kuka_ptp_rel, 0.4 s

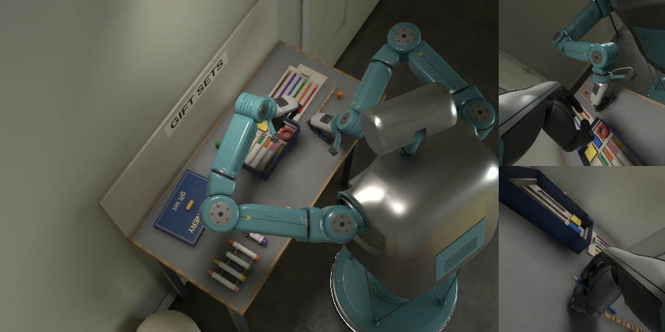R joints 109 9 -104 124 50 -90 111, 433 26 -4, 0 0 -100, 99 14 0, 8, tips 18 31 106, 18 63 108, 7 44 74. L joints 130 55 -89 114 124 -69 -22, 453 145 200, 0 1 -100, -13 99 1, 8, tips 18 -31 107, 18 -63 108, 7 -44 74. Torso joints 151. Base. Camera -231 645 1799, 36 -19 -91, -59 -80 -7

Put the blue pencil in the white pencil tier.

R: GRIP(0.4)
R: SET_thumb({thumb_x 0.0, thumb_y 5.2, thumb_z 0.0})
R: SET_index({index_x -0.1, index_y -5.2, index_z -0.2})
